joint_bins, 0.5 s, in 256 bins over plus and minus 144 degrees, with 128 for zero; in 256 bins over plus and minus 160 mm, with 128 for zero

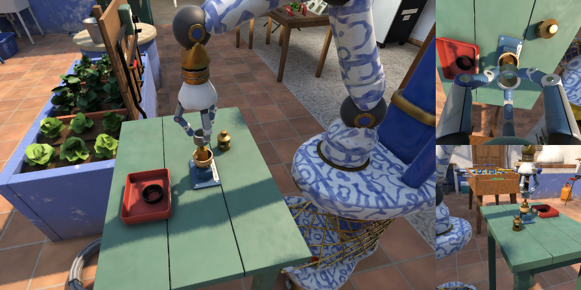R joints 33 21 38 91 -13 73 -154, 517 -32 981, 1 0 -100, -94 34 -1, 37, tips 0 -26 146, 23 13 146, -23 13 146. Torso joints 429. Base. Camera 572 439 1359, -16 -73 -67, -97 23 -2

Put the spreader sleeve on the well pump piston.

128 129 128 130 127 125 129 40 128 128 128 128 128 128 128 128 128 128 128 128 128
